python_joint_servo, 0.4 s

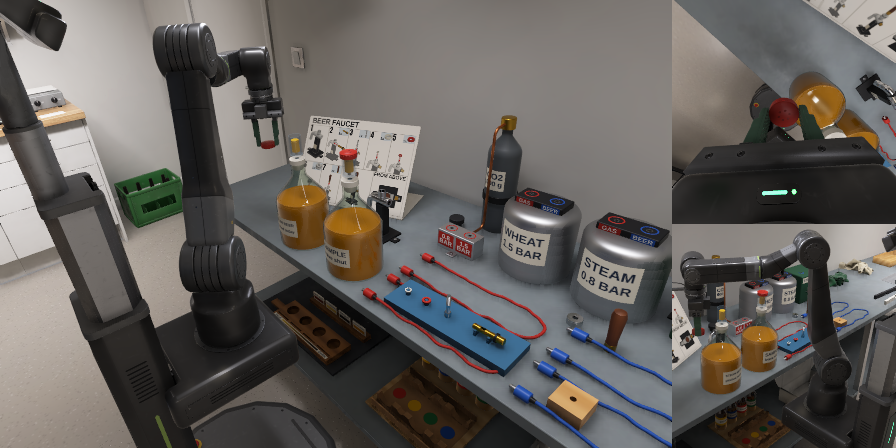R joints -52 24 72 0 88 0, 397 332 290, -3 -4 -100, 79 -61 0, 41. Torso joints 402. Base. Camera -176 -815 714, 49 72 -49, 80 -60 -7
arm.servo_j([-0.914, 0.411, 1.250, 0.001, 1.536, -0.004])
arm.gripper.move(0.041)
torso.move(0.402)
base.move(0.000, 0.000, 0.000)

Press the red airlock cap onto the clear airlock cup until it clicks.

arm.servo_j([-0.819, 0.323, 1.160, -0.006, 1.717, -0.100])
arm.gripper.move(0.032)
